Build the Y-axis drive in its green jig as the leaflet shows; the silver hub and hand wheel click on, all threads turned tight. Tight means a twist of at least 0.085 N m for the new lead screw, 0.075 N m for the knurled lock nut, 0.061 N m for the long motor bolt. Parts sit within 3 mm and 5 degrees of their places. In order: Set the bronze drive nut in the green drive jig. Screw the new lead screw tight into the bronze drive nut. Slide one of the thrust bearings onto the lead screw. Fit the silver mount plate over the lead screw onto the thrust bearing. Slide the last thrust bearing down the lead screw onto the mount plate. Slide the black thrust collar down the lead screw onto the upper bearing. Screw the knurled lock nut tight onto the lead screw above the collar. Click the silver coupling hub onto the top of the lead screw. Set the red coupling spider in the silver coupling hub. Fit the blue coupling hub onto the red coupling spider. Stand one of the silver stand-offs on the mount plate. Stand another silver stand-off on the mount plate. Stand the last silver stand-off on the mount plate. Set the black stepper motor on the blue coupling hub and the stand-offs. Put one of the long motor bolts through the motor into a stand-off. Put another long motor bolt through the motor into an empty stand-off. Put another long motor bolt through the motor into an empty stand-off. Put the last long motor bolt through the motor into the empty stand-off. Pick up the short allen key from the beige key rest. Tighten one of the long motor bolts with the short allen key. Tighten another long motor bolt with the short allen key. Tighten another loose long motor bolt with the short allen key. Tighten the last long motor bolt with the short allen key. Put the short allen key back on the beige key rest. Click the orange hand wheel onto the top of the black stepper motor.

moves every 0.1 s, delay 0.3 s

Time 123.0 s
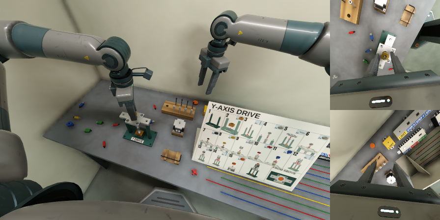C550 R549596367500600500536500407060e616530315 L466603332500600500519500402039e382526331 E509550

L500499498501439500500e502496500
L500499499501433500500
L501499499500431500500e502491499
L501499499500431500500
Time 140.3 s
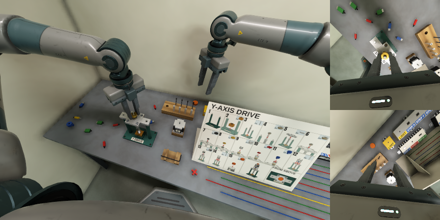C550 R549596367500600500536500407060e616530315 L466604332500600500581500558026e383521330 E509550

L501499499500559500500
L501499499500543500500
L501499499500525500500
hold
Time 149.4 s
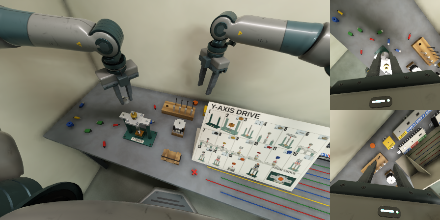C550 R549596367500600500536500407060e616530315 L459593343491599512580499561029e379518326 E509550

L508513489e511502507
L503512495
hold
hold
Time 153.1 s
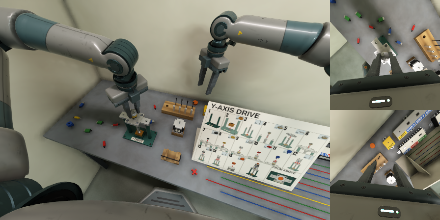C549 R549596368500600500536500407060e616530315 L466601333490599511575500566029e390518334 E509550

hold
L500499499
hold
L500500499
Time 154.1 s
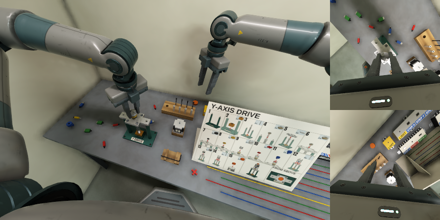C550 R549596367500600500536500407060e616530315 L466601332491599510575500566031e390518333 E509550

L501494499498500498500
L501487499496500496500
L500480499493500494500e482496488
L500478499493500493500
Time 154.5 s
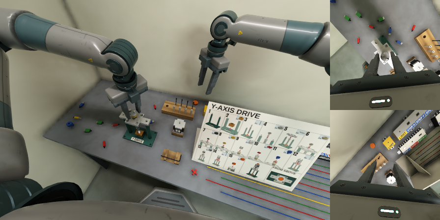C550 R549596367500600500536500407060e616530315 L466601332491599510575500566041e390519333 E509550

L500481499494500494500
L500487499496500496500
hold
hold
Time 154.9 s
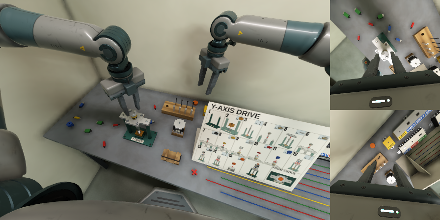C550 R549596367500600500536500407060e616530315 L466595332498600503575500566041e385518330 E509550

hold
L501499499500500500460
hold
hold
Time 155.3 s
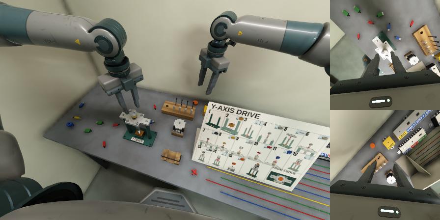C550 R549596367500600500536500407060e616530315 L466593332500600500575500566041e382518328 E509550

hold
L500502499
L500505499
L500509498
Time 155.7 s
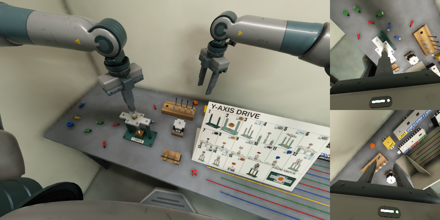C550 R549596367500600500536500407060e616530315 L466593333500600500575500566000e382518328 E509550

L500512498
L500513499
L500516499
L500517499
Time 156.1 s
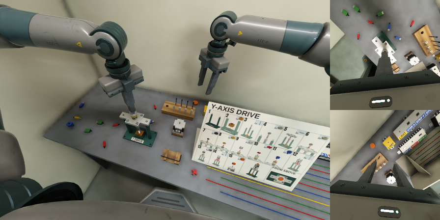C550 R549596367500600500536500407060e616530315 L466595333500600500575500566000e382519328 E509550

L500517499
L499514499
L499509498
L499503498
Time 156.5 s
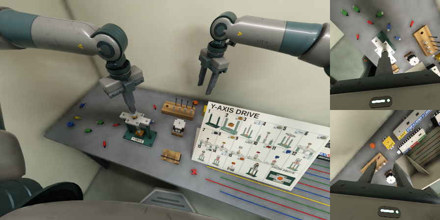C549 R549596368500600500536500407060e616530316 L466595334500600501575499566000e382520330 E509550

L500497498
L500495498499500500540
L500494498500500500540
L500495498500500500529
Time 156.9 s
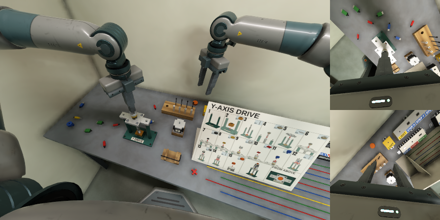C549 R549597368500600500536500407060e616530316 L466595333500600500575500566000e382519329 E509550

Le501495499
L500502499
L501509500
L501515499
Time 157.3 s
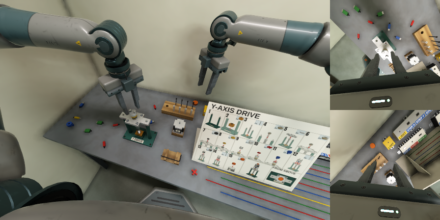C550 R549596367500600500536500407060e616530315 L466594332500600500575500566041e382519328 E509550

L500519499
L500516499
hold
hold
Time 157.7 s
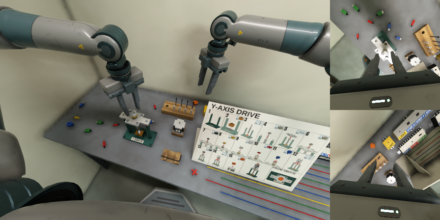C550 R549596367500600500536500407060e616530315 L466597332500600499575500566041e382519329 E509550

hold
L500499498501500500460
L500499499500500500460
L500499499500500500490
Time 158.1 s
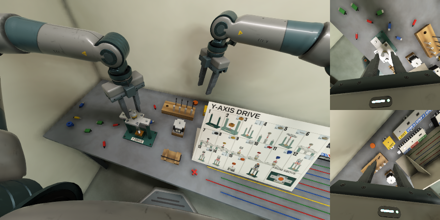C550 R549596367500600500536500407060e616530315 L466600332500600499575500566041e382522329 E509550

L500499499500500500490
L500499499500500500490
hold
hold
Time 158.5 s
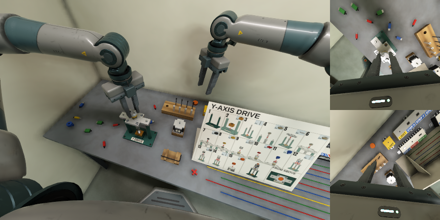C550 R549596367500600500536500407060e616530315 L466600332500600500575500566029e382522329 E509550

hold
hold
L501498499
L501497499
hold
hold
L500498498
L500499498501500500512
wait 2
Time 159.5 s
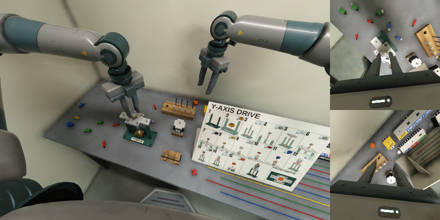C550 R549596367500600500536500407060e616530315 L466600332500600499575500566029e382522329 E509550

hold
L501499500
L501493499
L501484499
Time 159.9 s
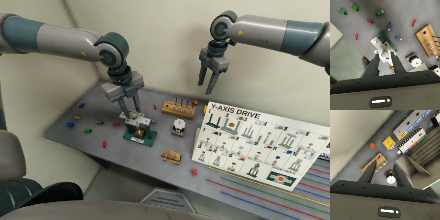C550 R549596367500600500536500407060e616530315 L466600332500600500575500566041e382522329 E509550

L502473497
L506469495
L515480489500496500500e516482504
L525497482500491500500
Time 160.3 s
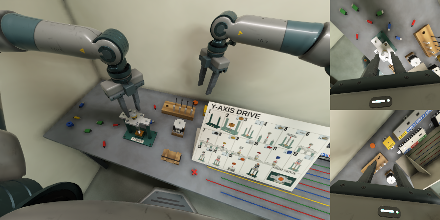C550 R549596367500600500536500407060e616530315 L466597332500600500575500566041e382521329 E509550

R501499499 L537515474500487501500
L545527468500484501500
L551534464500483500500
L553537462500482499500e573508531
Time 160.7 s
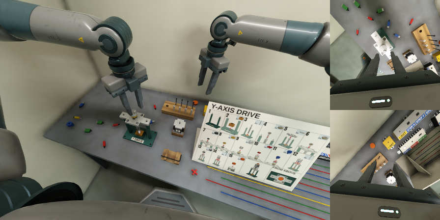C549 R549596367500600500536500407060e616530315 L472592329500600500571500571041e386515330 E509550

L554537461500482499500
L553537461500482499500
L553537461500482499500
L553537462500482499500
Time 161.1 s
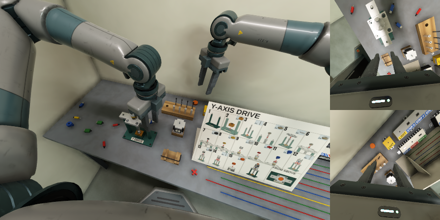C550 R549596367500600500536500407060e616529315 L489604317499600500555500584041e408515341 E509550

L553537462500482499500e582529508
L553537462500482499500e580531502
L553536462500482499500e576534497
L552537463500482499500e573537491
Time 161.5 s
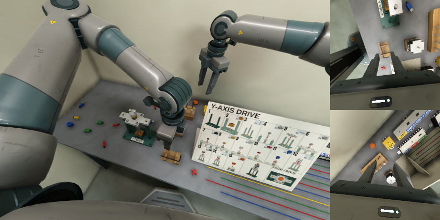C550 R549596367500600500536500407060e616529315 L507617304499600500536500593041e438522348 E509550

L545537467500483499500
L536536473500485499500
L522531483500488499500
L511525491500492499500
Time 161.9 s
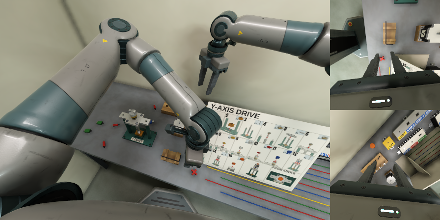C550 R549596367500600500536500407060e616530315 L523628293499600500517500598041e466533347 E509550

L503515497
hold
hold
hold
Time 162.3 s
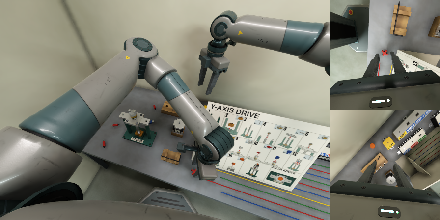C550 R548596367500600500536500407060e615530315 L533641285499600500501500600041e480544344 E509550

hold
L499499499
hold
L498499499
hold
L498499499
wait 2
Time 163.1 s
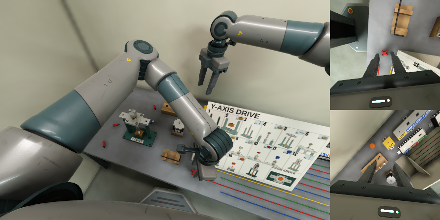C550 R548596367500600500536500407060e616530315 L533642285500600500501500600041e480546344 E509550

L499507499
L499515498
L499521498
L499520499
L499514499
hold
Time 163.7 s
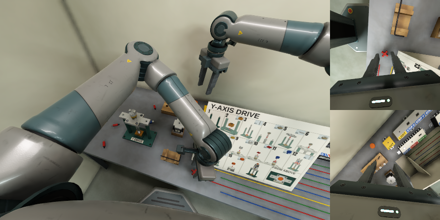C549 R548596367500600500536500407060e616530315 L533643285500600500501500600041e480547344 E509550

hold
hold
hold
L499499499500500500460
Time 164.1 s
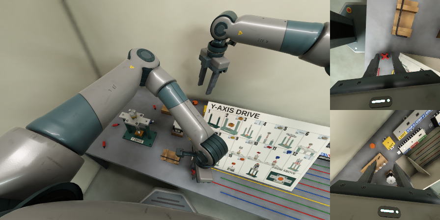C550 R548596367500600500536500407060e616530315 L533650285500600500501500600041e480552343 E509550

hold
hold
hold
hold
hold
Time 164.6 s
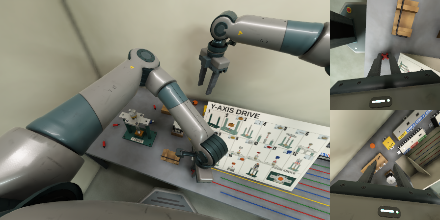C550 R548596367500600500536500407060e616530315 L533650285500600500501500600024e480552343 E509550

L499491499
L496480501e494483503
Re499502501 L486467509500501500500e481470507
L473457518500503500500e464460511
L459453527500505500500e444456514
L450452532500507500500e428455514
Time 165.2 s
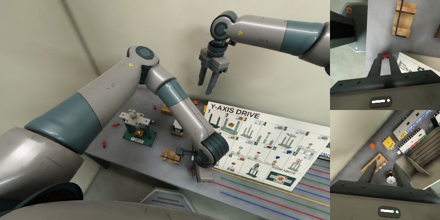C550 R548596367500600500536500407060e615530315 L533646285500600500501500600024e480550344 E509550

L446453535500507500500e420456509
L445453536500507500500
L444453536500507501500
L444453536500507501500
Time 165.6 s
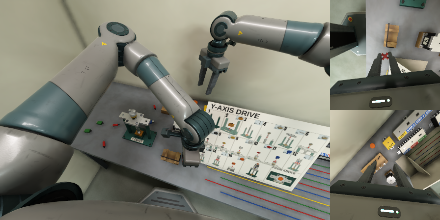C550 R548596367500600500536500407060e616530315 L519630295500600500507500600024e464535348 E509550

L444453537500507501500e410469482
L445453537500507501500e412473476
L445453537500507501500e415477470
L445453536500507501500e420483466
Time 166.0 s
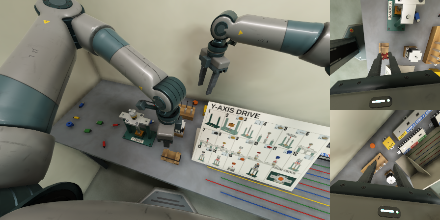C550 R549596367500600500536500407060e616530315 L500614308501600500515500599024e434521348 E509550

L446454535500507501500e426489464
L449457534501507501500e436494465
L457469529501506501500e452500472
L467483522500505501500e466504480
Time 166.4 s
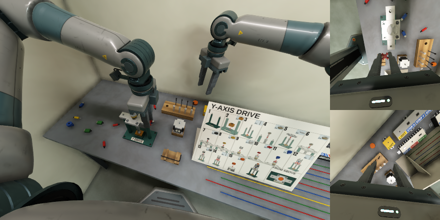C550 R549596367500600500536500407060e616530315 L482597321500600499524501597024e403513338 E509550

L480500514500503501500
L490511507
L496512502
hold
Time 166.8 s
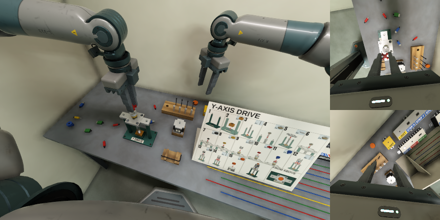C549 R549596367500600500536500407060e616530315 L469588330501600500530500595024e384512327 E509550

hold
hold
hold
hold
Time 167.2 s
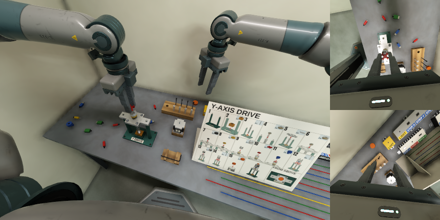C550 R549596367500600500536500407060e616530315 L465591332500600500531500595024e381514326 E509550

hold
L501499499
L502499499
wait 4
L501503499
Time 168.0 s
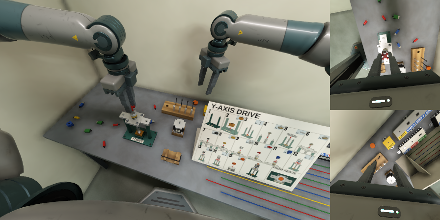C550 R549596367500600500536500407060e616530315 L466591332500600500531500595024e382514327 E509550

L501506499
L501508499
L500507499
L500506499
L500504499
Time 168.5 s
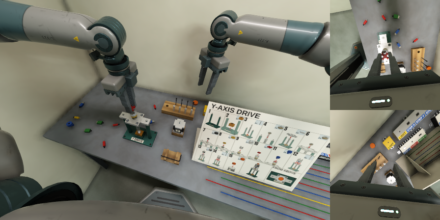C550 R549596367500600500536500407060e616530315 L466592332500600500531500595024e382515327 E509550

L501503499
hold
hold
L500499499
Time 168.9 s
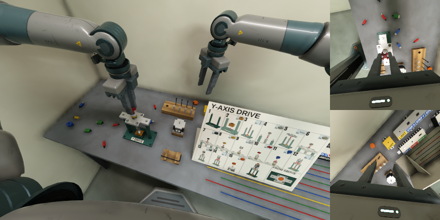C550 R549596367500600500536500407060e616530315 L466594332500600500531500595024e382516328 E509550

hold
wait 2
L501502498
L501505498
hold
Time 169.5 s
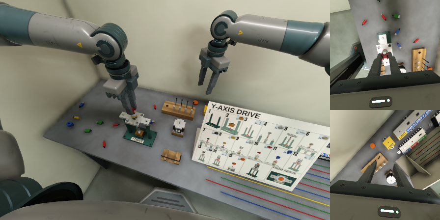C550 R549596367500600500536500407060e616530315 L466595333500600500531500595024e382516328 E509550

L500503499
hold
hold
hold
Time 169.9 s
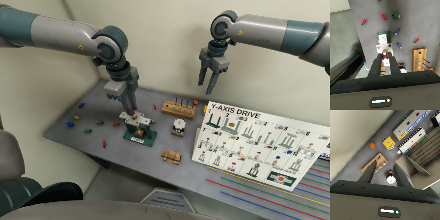C550 R549596367500600500536500407060e616530315 L466597332500600500531500595024e382517328 E509550

L501499499500500500512
hold
hold
hold
L500495499
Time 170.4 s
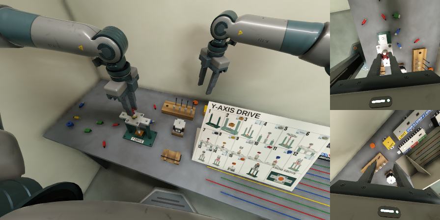C550 R549596367500600500536500407060e616530315 L466597332500600500531500595036e382517328 E509550

L500488499
L496482500500499500500
L489480500500498500500
L475487502500495500510e477499482
L460502505500491500500e463510474
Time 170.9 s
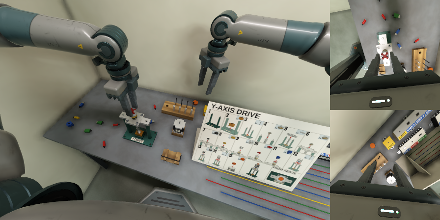C550 R549596367500600500536500407060e616530315 L466595332500600500531500595036e382517328 E509550

L447515507500488500500e454521467
L438524508500486500500e450530461
L434527509500485500500e450533456
L432528509501485501500e455533454
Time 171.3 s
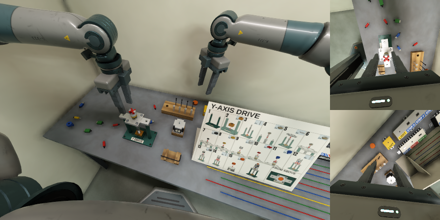C550 R549596367500600500536500407060e616530315 L459591334500600500526500597046e375516322 E509550

L432527509501485501500e459532452
L432528509501485501500e465529452
L433528509500485501500
L433528509500485501500
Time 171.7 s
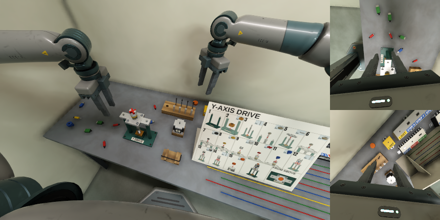C550 R549596367500600500536500407060e616530315 L437601337501600499509500600046e357527307 E509550

L433527509500485501500
L432527509501485501500
L432527509501485501500
L432527509501484501500
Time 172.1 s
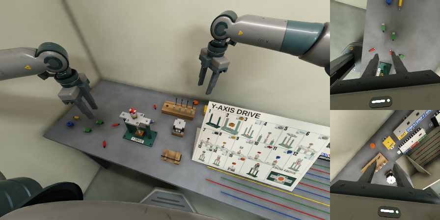C549 R549596367500600500536500407060e616530315 L413610341501600499491501600046e345537290 E509550

L433527510500484501500
L433527510500485501500
L439527509501486501500
L448528507501487501500
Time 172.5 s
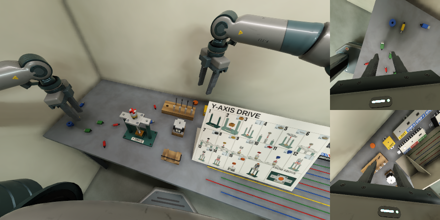C549 R549596367500600500536500407060e617530315 L390620345501600500473501596046e339545276 E509550

L463527505501489501500
L479525503501492501500
L492518501501495501500
L498509500
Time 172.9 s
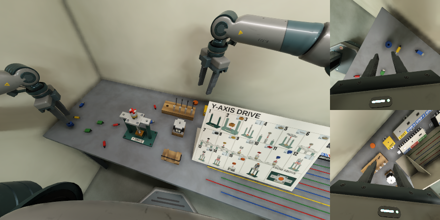C549 R549596368500600500536500407060e617530315 L370629347501600499458501591046e338548269 E509550

hold
hold
L501499499
hold
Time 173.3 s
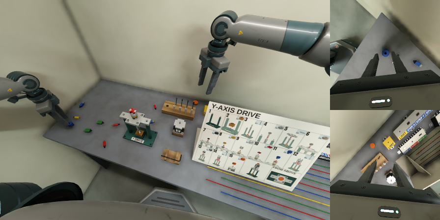C549 R549596367500600500536500407060e617530315 L362638349500600500450500586046e338548270 E509550

L501500499
L501503499
L501508500500502500500
L501514500
L500518500500503500500
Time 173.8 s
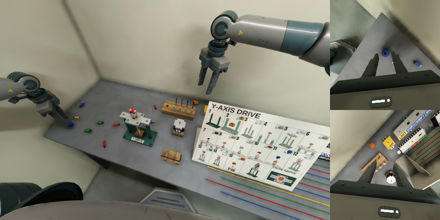C549 R549596368500600500536500407060e617530315 L362638349500600500450500586046e338548270 E509550

L500518499
L500514499
L501508499
hold
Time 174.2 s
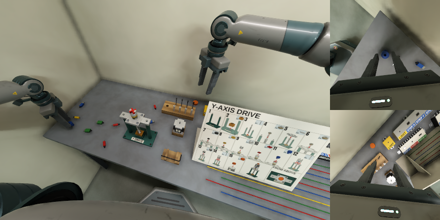C549 R549596368500600500536500407060e617530315 L362644349500600500452500588046e338549271 E509550

L501500499
hold
hold
L501499499500500500460
